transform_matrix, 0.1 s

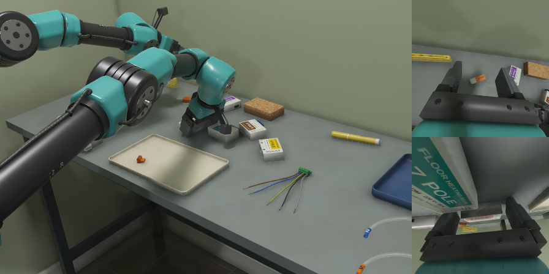R 859 -3 800, 10 48 -87, -98 20 0, 93. L 998 180 945, 80 -11 -60, -14 -99 0, 68. Camera -93 -788 1405, 69 56 -46, 59 -80 -8
right matrix: -0.174 -0.980 0.101 0.859 -0.854 0.201 0.480 -0.003 -0.490 -0.003 -0.871 0.800; gripper: 0.093
left matrix: 0.591 -0.137 0.795 0.998 -0.079 -0.991 -0.112 0.180 0.803 0.003 -0.596 0.945; gripper: 0.068

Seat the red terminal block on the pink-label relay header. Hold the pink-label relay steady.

right matrix: -0.171 -0.980 0.104 0.858 -0.855 0.200 0.479 -0.002 -0.490 -0.007 -0.872 0.803; gripper: 0.094
left matrix: 0.591 -0.136 0.795 0.998 -0.078 -0.991 -0.112 0.170 0.803 0.004 -0.596 0.939
